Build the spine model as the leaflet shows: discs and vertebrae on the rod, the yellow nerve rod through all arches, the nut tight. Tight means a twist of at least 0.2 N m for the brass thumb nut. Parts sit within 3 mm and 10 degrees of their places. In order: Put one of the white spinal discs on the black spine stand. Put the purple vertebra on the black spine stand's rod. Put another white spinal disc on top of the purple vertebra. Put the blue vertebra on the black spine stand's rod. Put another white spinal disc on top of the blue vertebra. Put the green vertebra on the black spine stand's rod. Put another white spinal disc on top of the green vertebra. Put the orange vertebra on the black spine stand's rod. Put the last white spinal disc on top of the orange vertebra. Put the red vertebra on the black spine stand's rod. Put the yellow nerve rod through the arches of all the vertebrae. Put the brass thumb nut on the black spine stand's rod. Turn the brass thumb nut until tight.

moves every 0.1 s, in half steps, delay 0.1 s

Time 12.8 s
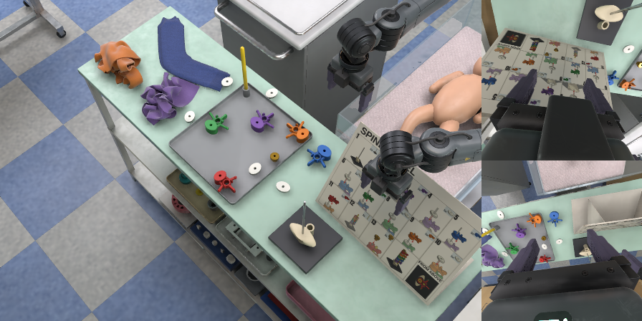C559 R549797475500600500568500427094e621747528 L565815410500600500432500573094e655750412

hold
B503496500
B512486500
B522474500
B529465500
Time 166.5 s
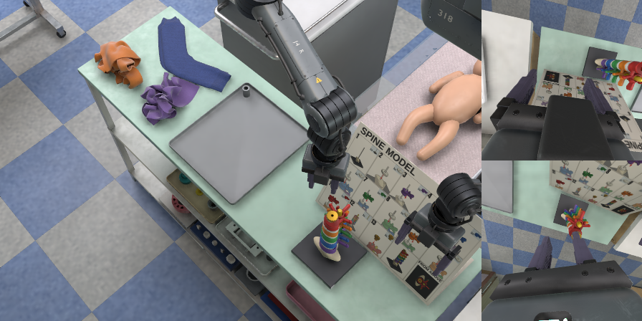C559 R528795409500600500594500467042e496697468 L578806368478596480432500573094e663782423

done
